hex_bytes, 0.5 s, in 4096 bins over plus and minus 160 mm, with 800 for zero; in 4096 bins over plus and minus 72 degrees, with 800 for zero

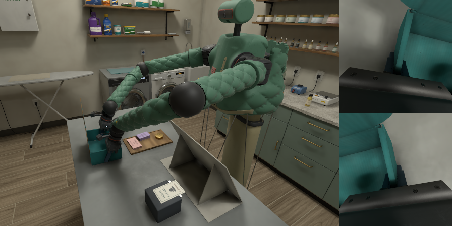R -432 691 1044, -37 91 -18, -43 0 90, 10. L -326 691 829, -37 91 -18, -43 0 90, 9. Base. Camera 715, 1 44 90, 100 -3 0

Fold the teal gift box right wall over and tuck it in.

7BD7F17ED7F680380FEB97DE7F08027F77FE80FEF1800800800
